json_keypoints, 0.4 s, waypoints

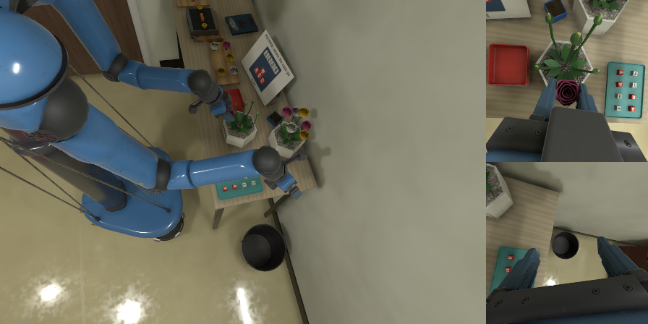R 590 -352 1033, 49 -13 -86, 29 -91 30, 94. L 490 -20 974, 49 -7 -87, -14 -99 0, 35. Base. Camera 260 -533 1856, 23 32 -92, 95 -29 14
{"right": {"points": [531.3, -335.9, 1136.6, 573.2, -300.2, 1015.7, 605.9, -403.8, 1050.2]}, "left": {"points": [431.6, -11.7, 1078.7, 486.5, -47.3, 974.4, 494.1, 7.3, 974.4]}, "base": [0.0, 0.0, 0.000]}

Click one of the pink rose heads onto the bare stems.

{"right": {"points": [531.5, -336.1, 1136.5, 573.4, -300.3, 1015.6, 606.1, -404.0, 1050.0]}, "left": {"points": [432.7, -11.4, 1058.4, 488.2, -41.9, 954.0, 494.4, 2.9, 954.0]}, "base": [0.1, 0.1, 0.000]}
